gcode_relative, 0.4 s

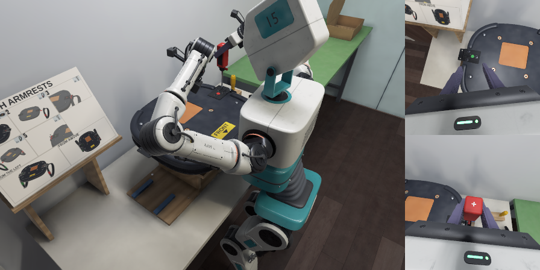R 452 -276 473, 70 -6 -71, -8 -100 0, 42. L 368 196 473, 43 12 -89, 26 -97 0, 61. Base. Camera -170 805 1057, 42 -62 -66, -84 -54 -3

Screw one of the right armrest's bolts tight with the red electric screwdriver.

T1 G91 G1 X-0.3 Y-0.4 Z-9.9 A0.0 B0.0 C0.0 S31.9
